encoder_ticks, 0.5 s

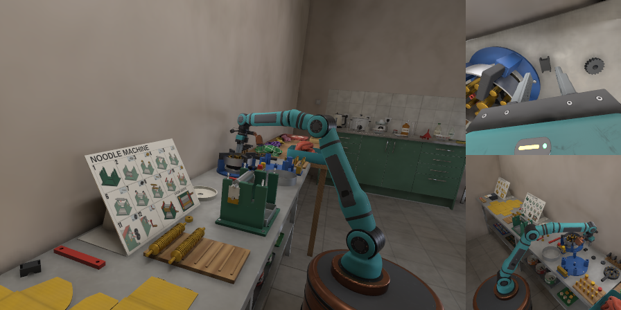R joints 29 27 71 7 80 153, 838 -394 91, 9 9 -99, -4 -99 -10, 46. Base. Camera 363 1311 455, 28 -94 -21, -95 -30 8
2375,2354,2857,2130,2956,3785,46,0,0,2048

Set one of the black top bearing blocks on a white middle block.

2375,2357,2873,2129,2934,3783,46,0,0,2048
